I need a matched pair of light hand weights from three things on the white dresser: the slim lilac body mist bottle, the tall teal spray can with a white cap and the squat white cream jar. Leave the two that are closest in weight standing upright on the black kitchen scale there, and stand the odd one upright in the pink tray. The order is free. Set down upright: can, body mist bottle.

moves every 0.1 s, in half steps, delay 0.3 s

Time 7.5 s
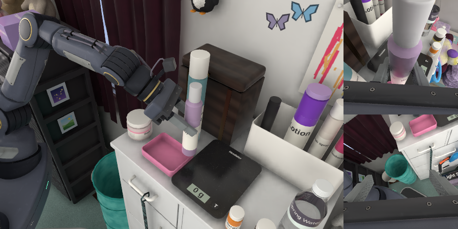C541 R424587339541572556557527423110e329573324 L522610364578558475470500405038e411576426

L567524441499506498500
L550530458
L532532475
L513526490
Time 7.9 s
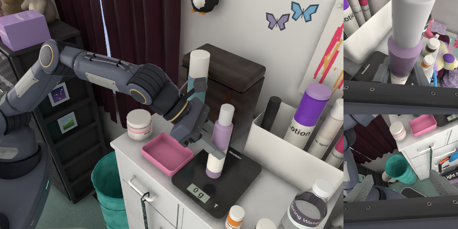C541 R424587339541572556557527423110e329573324 L537614349576558472465500406038e427589411

L502520499
L498514501
L497510502
hold
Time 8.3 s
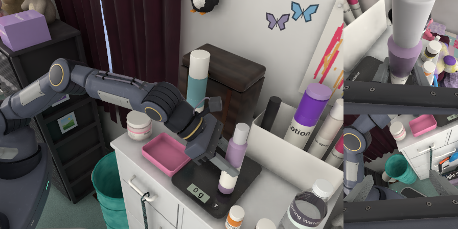C541 R424587338541572556557527423110e329573324 L544620344577557471465500407038e433598403

hold
hold
L498502501500500500522
L498500501
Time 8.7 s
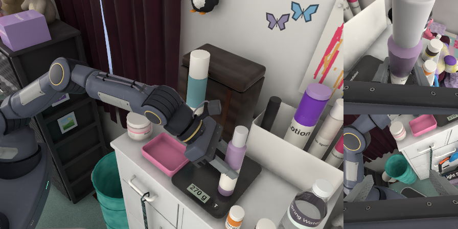C541 R424587339541572556557527423110e329573324 L544622344577557471464500407038e433598403

hold
hold
hold
hold
